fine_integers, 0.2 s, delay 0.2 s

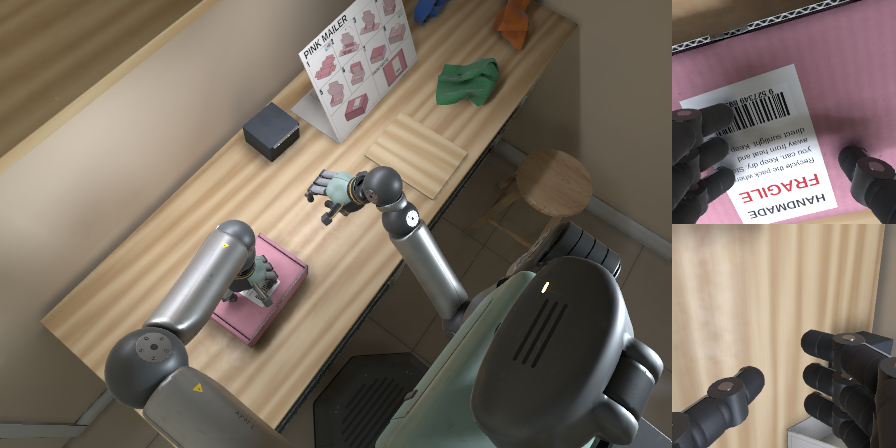R 530 -209 1007, 55 8 -83, 82 11 56, 24, tips 0 -22 145, 23 20 147, 0 20 147, -23 20 146. L 534 47 909, 0 0 -100, 22 97 0, 70, tips 0 45 145, 23 -40 147, 0 -43 146, -23 -39 146. Base. Camera 214 185 1999, 23 -33 -91, -75 -66 5
53039,-20939,100703,17704,20223,6304,2410,0,-2185,14477,2303,1976,14666,0,1996,14677,-2303,1974,14636,53386,4737,90938,3534,31167,-52,7038,0,4474,14477,2303,-3991,14675,0,-4335,14640,-2303,-3942,14605,0,0,0

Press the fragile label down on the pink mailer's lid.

53046,-20954,100700,17705,20225,6299,2400,0,-2134,14484,2303,1984,14661,0,2042,14721,-2303,1982,14631,53174,4509,90768,3551,31224,26,6301,0,4101,14480,2303,-3812,14673,0,-3888,14642,-2303,-4506,14653,-2,4,-2
